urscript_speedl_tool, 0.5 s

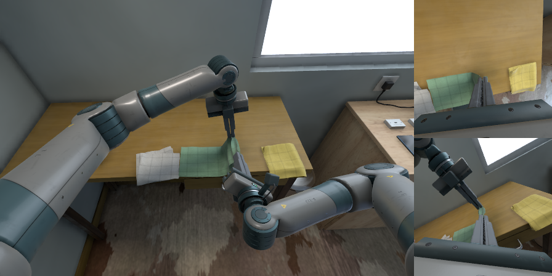R 101 540 385, -4 33 94, 83 54 -16, 2. L 87 553 504, 18 98 1, 98 -18 5, 3. Base. Head -3 49. Camera 1488, 0 75 66, 100 0 0

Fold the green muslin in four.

speedl(in_tool([-0.032, -0.083, -0.005, -0.01, 0.00, -0.71]), a=5) # right
rq_move(254) # right
speedl(in_tool([0.001, -0.071, -0.029, -0.23, 0.00, 0.00]), a=5) # left
rq_move(245) # left
set_base([0.000, 0.000, 0.000])
set_head([0.00, 0.00])
